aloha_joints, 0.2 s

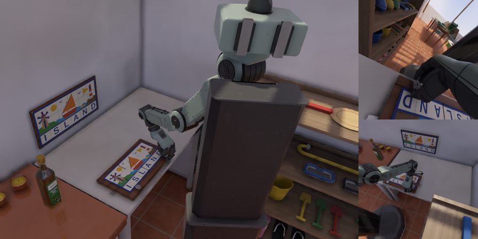R joints -36 28 41 -10 -105 164, 452 203 46, 0 0 -100, -61 -79 0, 29, tips 19 32 149, 31 79 150, 8 80 150, -14 50 71. Torso joints 835. Base. Camera -721 222 1145, 81 -5 -59, -1 -100 8
[-0.624, 0.497, 0.714, -0.176, -1.834, 2.865, 0.25, 0.019, 0.032, 0.149, 0.031, 0.079, 0.150, 0.008, 0.080, 0.150, -0.014, 0.050, 0.071, 0.835, 0.000, 0.000, 0.000]

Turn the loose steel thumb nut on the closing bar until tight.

[-0.676, 0.428, 0.833, -0.296, -1.837, 2.661, 0.25, 0.020, 0.032, 0.149, 0.031, 0.080, 0.150, 0.008, 0.080, 0.150, -0.014, 0.049, 0.076, 0.835, 0.000, 0.000, 0.000]
